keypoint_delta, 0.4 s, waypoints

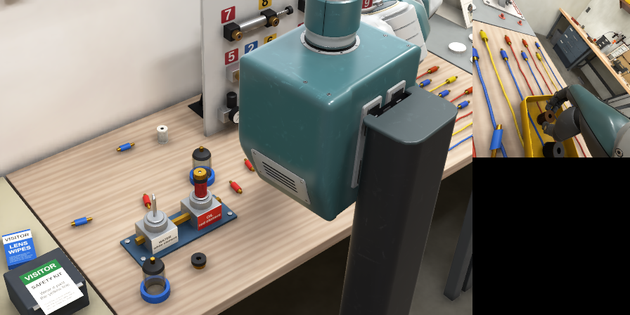R 420 1091 1523, 1 100 -1, 95 -1 -32, 23, tips 15 27 124, 24 64 125, 6 65 125, -10 43 56, -22 42 51. Base. Camera 1136, 0 63 78, 100 -1 0

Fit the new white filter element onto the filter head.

R494459497468500510531499491t500484500i500518500m500517500r500498505l500499504 B500500500
